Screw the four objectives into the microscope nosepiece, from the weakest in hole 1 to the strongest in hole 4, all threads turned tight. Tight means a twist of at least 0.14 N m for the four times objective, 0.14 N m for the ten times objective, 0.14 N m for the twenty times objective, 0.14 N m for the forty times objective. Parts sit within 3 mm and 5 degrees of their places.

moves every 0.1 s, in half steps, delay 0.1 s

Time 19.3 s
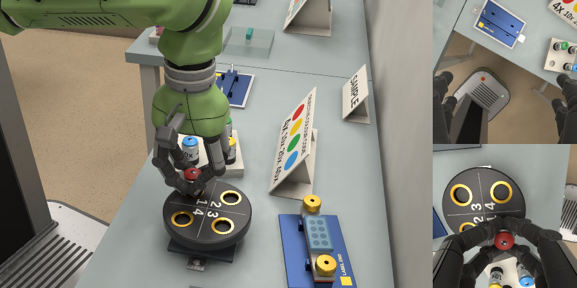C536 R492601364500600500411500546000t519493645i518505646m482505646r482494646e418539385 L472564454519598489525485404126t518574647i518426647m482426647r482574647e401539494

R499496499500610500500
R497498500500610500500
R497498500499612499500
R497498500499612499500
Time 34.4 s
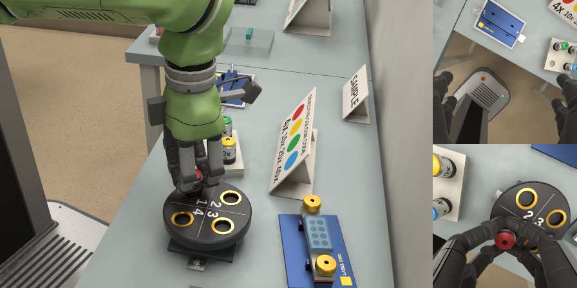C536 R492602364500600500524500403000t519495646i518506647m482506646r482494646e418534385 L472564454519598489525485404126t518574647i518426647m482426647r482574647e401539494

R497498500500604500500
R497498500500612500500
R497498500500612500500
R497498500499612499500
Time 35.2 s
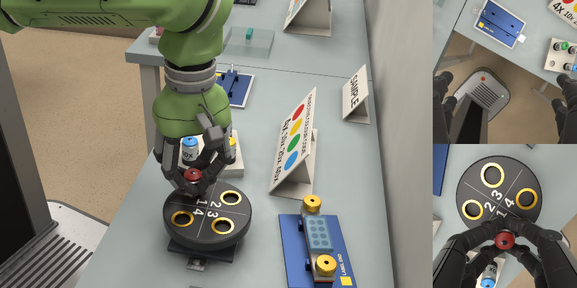C536 R492602364500600500401500483000t519495647i518506647m482506646r482494646e418538385 L472564454519598489525485404126t518574647i518426647m482426647r482574647e401539494

R497498500500612500500
R497498500500612500500
R497498500500612500500
R497498500500612500500
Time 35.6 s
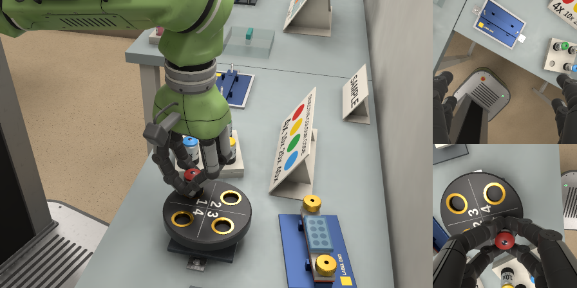C536 R492602364500600500422500562000t519495647i518506647m482506646r482494646e418539385 L472564454519598489525485404126t518574647i518426647m482426647r482574647e401539494

R497498500500610500500
R497498500500610500500i500486493
R497498500500612500500
R497498500500612500500
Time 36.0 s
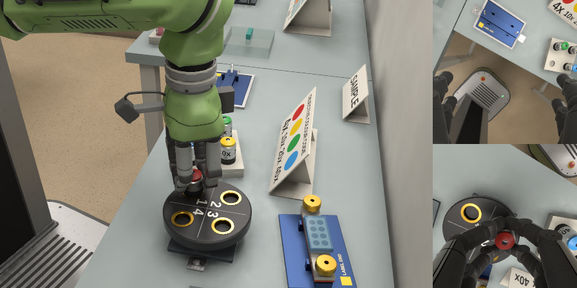C536 R492602364500600500494500600000t519495647i518506647m482506646r482494646e418540385 L472564454519598489525485404126t518574647i518426647m482426647r482574647e401539494

R497498500500610500500
R497498500500612500500
R497498500500612500500
R497498500499612499500
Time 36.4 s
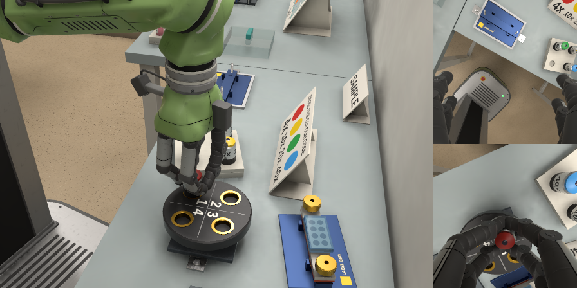C536 R492602364500600500570500572000t519495646i518506647m482506647r482494646e418541385 L472564454519598489525485404126t518574647i518426647m482426647r482574647e401539494

R497498500499612499500
R497498500501610499500
R497498500501610499500
R497498500500612500500
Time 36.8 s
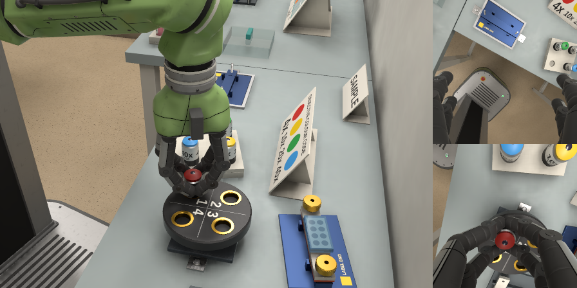C536 R492602364500600500600500497000t519495646i518506647m482506647r482494646e418542385 L472564454519598489525485404126t518574647i518426647m482426647r482574647e401539494

R497498500500612500500r500513494
R497498500500610500500
R497498500500586500500
R497498500500542500500
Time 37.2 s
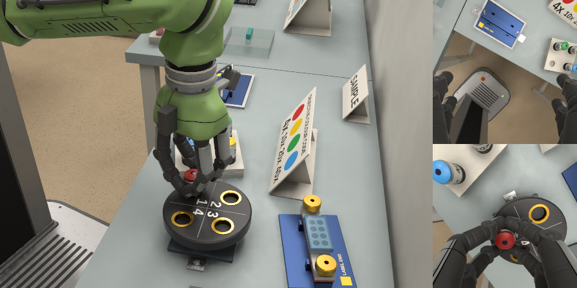C536 R492602364500600500570500429000t519495646i518506647m482506647r482494646e418543385 L472564454519598489525485404126t518574647i518426647m482426647r482574647e401539494

hold
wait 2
Rt499502497i500493496m500494496r500505496
Rt499490499i500507499m500508499r500492499
Rt500482500i500517500m500517500r500483500
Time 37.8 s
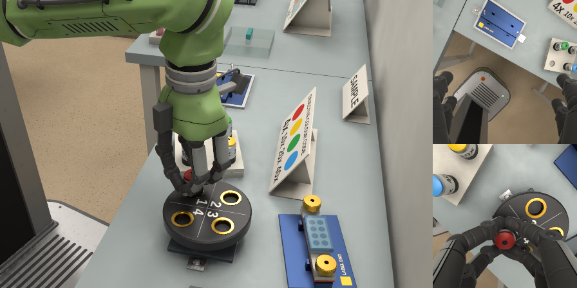C536 R492602364500600500567500425000t519492645i518507646m482507646r482493645e418543385 L472564454519598489525485404126t518574647i518426647m482426647r482574647e401539494

R497496500t500482501i500519501m500519501r500481501
Ri500515501
Rt500497500i500506500m500506500r500494500
Ri500501500m500501500r500499500
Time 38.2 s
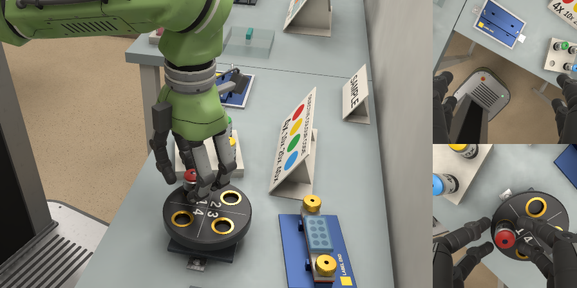C536 R492602364500600500567500425034t519475646i518525647m482525647r482475646e418543385 L472564454519598489525485404126t518574647i518426647m482426647r482574647e401539494

hold
R499494501
R499488501500496500500
R497478500500474500500
R497468500500444500500
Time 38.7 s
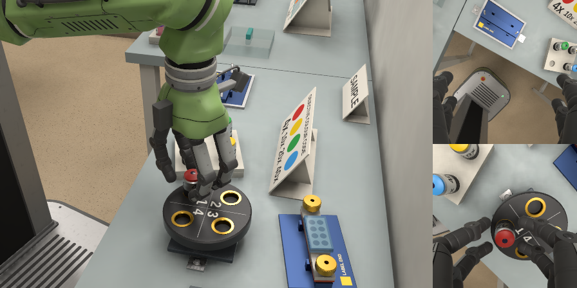C536 R492600364500600500569500428033t519475646i518525647m482525646r482475646e418542385 L472564454519598489525485404126t518574647i518426647m482426647r482574647e401539494

R499460501500420500500
R499456501500404500500
R499456501500398500500
R500456500500396500500
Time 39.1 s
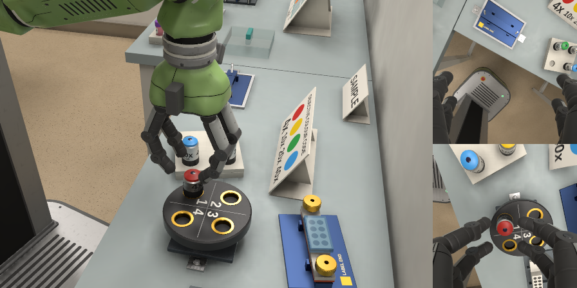C536 R492591364500600500598500482033t519475646i518525647m482525646r482475646e419540385 L472564454519598489525485404126t518574647i518426647m482426647r482574647e401539494

R501456501500396500500
R504462502500396500500
R508492503500396503500
R511524504499396501500
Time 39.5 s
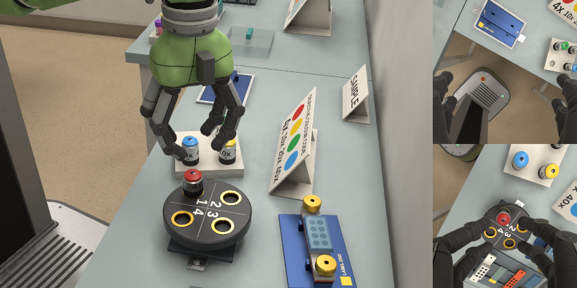C536 R493583365501600500583499556033t519475646i518525647m482525646r482475646e421536384 L472564454519598489525485404126t518574647i518426647m482426647r482574647e401539494

R510540502500396500500
R507542502500398500500
R504540502500398500500
R503540503499402499500
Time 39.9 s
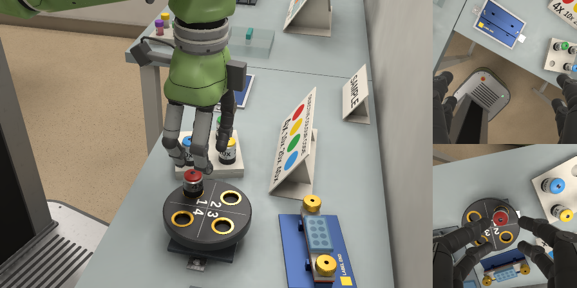C536 R496592365499600500519500598033t519475646i518525647m482525646r482475646e422536385 L472564454519598489525485404126t518574647i518426647m482426647r482574647e401539494

R503542503500430497500
R501540501501464499500
R500522500500486500500
hold
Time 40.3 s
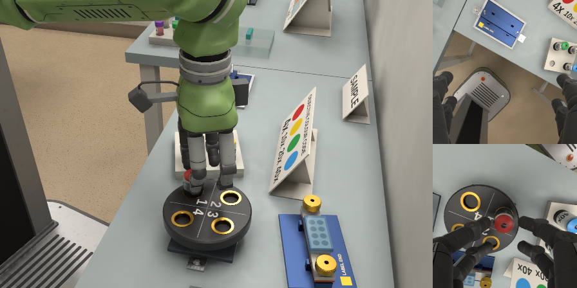C536 R496601365500600501475499597033t519475646i518525647m482525646r482475646e422537385 L472564454519598489525485404126t518574647i518426647m482426647r482574647e401539494

hold
hold
Rt500504500i500495500m500495500r500504500
hold
Rt500504500i500495500m500495500r500504500
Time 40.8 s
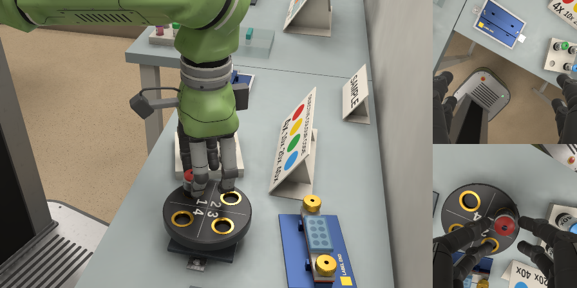C536 R496601365500600500475500597029t519477646i518522647m482522647r482477646e422537385 L472564454519598489525485404126t518574647i518426647m482426647r482574647e401539494

Rt500504500i500495500m500495500r500504500
Rt500504500i500499500m500495500r500504500
Rt500499500m500495500r500504500
Rm500495500r500504500
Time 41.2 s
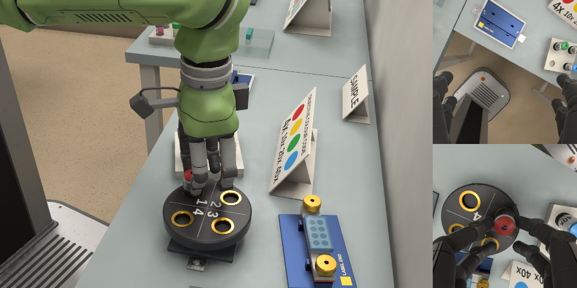C536 R496601365500600500475500597024t519480647i518521647m482517647r482482646e422537385 L472564454519598489525485404126t518574647i518426647m482426647r482574647e401539494

Rm500495500r500504500
Rm500495500r500504500
Rm500495500r500504500
Rm500495500r500504500
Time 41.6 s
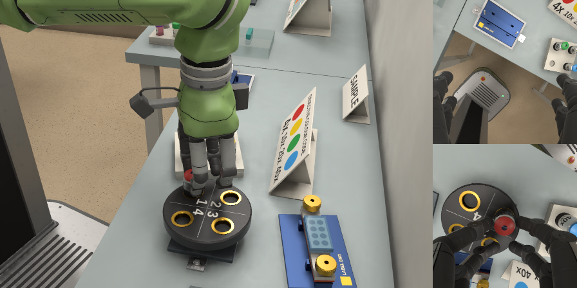C536 R496601366500600500475500597026t519479647i518521647m482511647r482486646e422537385 L472564454519598489525485404126t518574647i518426647m482426647r482574647e401539494

Rm500495500r500504500
Rm500495500r500504500
Rr500504500
Rr500504500
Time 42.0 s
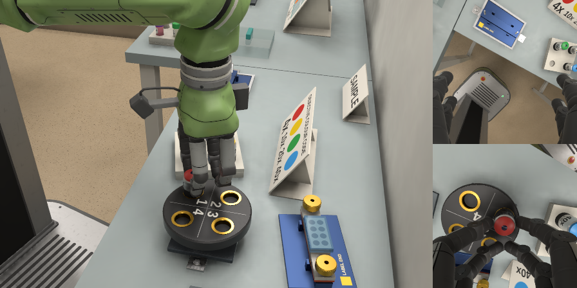C536 R496601365500600500475500597026t519479646i518521647m482505647r482491647e422537385 L472564454519598489525485404126t518574647i518426647m482426647r482574647e401539494

Rr500505500
Rt500512496i500481493m500482491r500517492
Rt500525489i500464481m500466476r500532478
Rt500533482i500454469m500456462r500542465
Rt500531482i500455470m500457463r500541466
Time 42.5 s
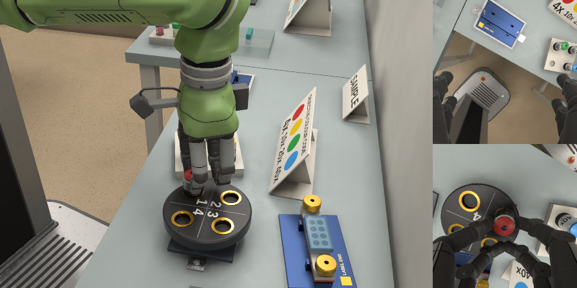C536 R496601365500600500475500597020t519482646i518518646m482504646r482494646e422537385 L472564454519598489525485404126t518574647i518426647m482426647r482574647e401539494

R499498499499512499500t500532482i500455470m500457463
R499496496499534499500t500531483m500457464
R498496491500560500500
R497496487500582500500
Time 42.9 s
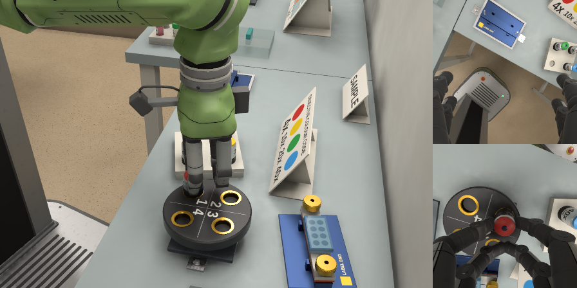C536 R497601364500600500499500600020t519482645i518518646m482504646r482495645e422537384 L472564454519598489525485404126t518574647i518426647m482426647r482574647e401539494

R494496487500592500500
R491496487500596500500
R489496488500596500500
R488496489500596500500
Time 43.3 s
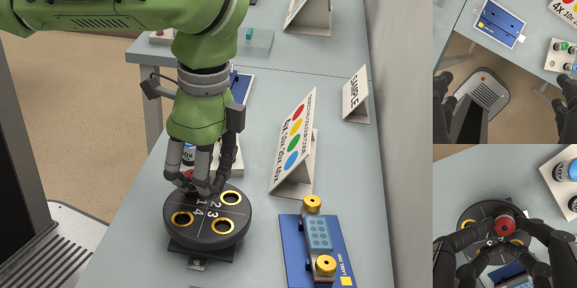C536 R496601361500600500565500576020t519482645i518518646m482504646r482495645e421538383 L472564454519598489525485404126t518574647i518426647m482426647r482574647e400539494

R485496492500596500500
R483496493500596500500
R483496496500598500500
R483496499500598500500
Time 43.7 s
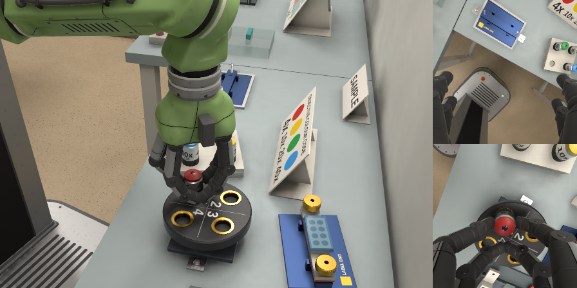C536 R493601360500600500599500514020t519482645i518518646m482504646r482495645e419541383 L472564454519598489525485404126t518574647i518426647m482426647r482574647e400539494

R483496502500590500500
R486496502500578500500
R489496502501564499500
R490496504501552499500
